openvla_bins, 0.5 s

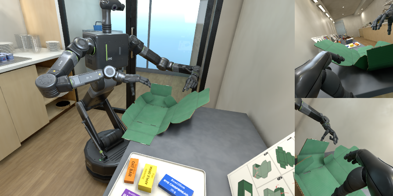R -40 -54 1022, 45 75 48, 87 -49 -5, 96, tips 15 -10 124, 21 104 125, 4 104 125, -13 104 121, -28 103 103. L 274 -62 1201, -51 86 -4, 4 7 100, 96, tips 15 11 123, 24 -103 125, 7 -104 125, -10 -40 66, -21 -39 60. Base. Camera 557, 5 -90 -43

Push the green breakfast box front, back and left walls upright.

117 124 159 147 149 66 255 128 128 128 128 128 128 128 128 128 128 128 128 128 128 128 116 143 136 162 94 183 253 128 128 128 128 128 128 128 128 128 128 128 128 128 128 128 128 128 128
